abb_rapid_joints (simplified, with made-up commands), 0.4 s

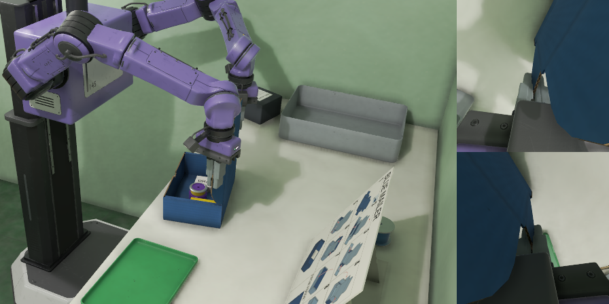R joints 133 17 20 71 -5 -81 -45, 605 -261 925, -1 0 -100, 99 -15 -1, 6. L joints 114 15 68 78 -33 -97 26, 540 31 926, -1 -1 -100, -86 -50 1, 6. Torso joints 649. Base. Camera 1028 -1306 1670, -30 81 -51, 92 39 7
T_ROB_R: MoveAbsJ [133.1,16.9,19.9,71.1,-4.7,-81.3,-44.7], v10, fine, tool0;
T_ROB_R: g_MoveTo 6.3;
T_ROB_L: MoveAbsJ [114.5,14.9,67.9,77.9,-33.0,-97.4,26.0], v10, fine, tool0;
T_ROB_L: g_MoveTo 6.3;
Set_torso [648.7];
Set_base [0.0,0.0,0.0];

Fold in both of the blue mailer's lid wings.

T_ROB_R: MoveAbsJ [137.0,12.0,14.8,75.9,1.2,-77.8,-22.8], v60, fine, tool0;
T_ROB_R: g_MoveTo 0.5;
T_ROB_L: MoveAbsJ [119.1,13.2,62.8,80.5,-29.5,-93.1,50.9], v60, fine, tool0;
T_ROB_L: g_MoveTo 0.5;
